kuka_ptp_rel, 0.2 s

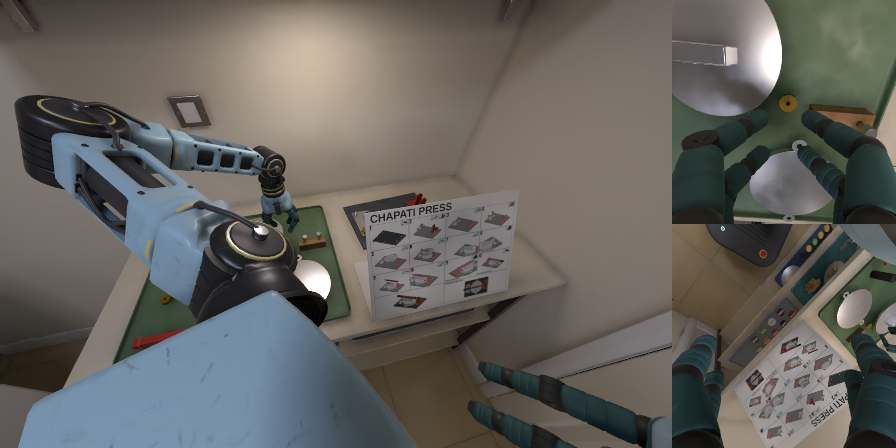R joints 142 45 -105 137 -46 58 144, 263 -25 1157, 1 39 -92, -48 81 34, 112, tips 19 -66 131, 19 66 131, -19 66 131, -19 -66 131. L joints 58 129 -90 114 -81 60 -29, 188 574 932, -1 0 -100, 98 -22 -1, 27, tips 19 22 131, 19 -21 131, -19 -21 131, -19 21 132. Torso joints 736. Base. Head 60 46. Camera 92 72 1438, 35 60 -72, 87 -50 0

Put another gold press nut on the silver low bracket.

R: PTP_REL {A1 0.01, A2 0.05, A3 0.01, A4 0.01, A5 0.02, A6 0.04, A7 -0.03}
L: PTP_REL {A1 0.22, A2 -0.12, A3 -0.41, A4 -0.38, A5 -0.10, A6 -0.11, A7 -15.06}
L: GRIP(39.6)
